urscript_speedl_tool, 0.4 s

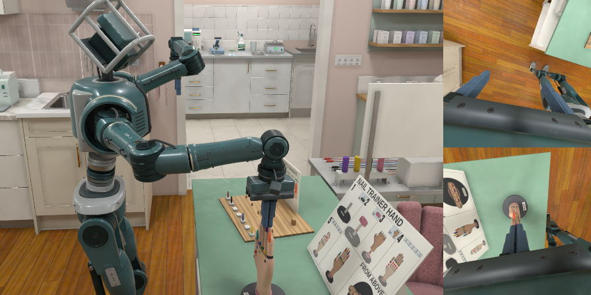R 122 547 980, -3 100 0, -97 -3 -23, 2. L -198 425 1995, 0 100 0, 16 0 -99, 110. Base. Camera 801, 0 33 94, 100 -1 0

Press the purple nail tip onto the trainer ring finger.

speedl(in_tool([0.000, -0.001, -0.012, -0.01, 0.00, 0.00]), a=5) # right
rq_move(215) # right
speedl(in_tool([0.000, 0.000, 0.000, 0.00, 0.00, 0.00]), a=5) # left
rq_move(0) # left
set_base([0.000, 0.000, 0.000])
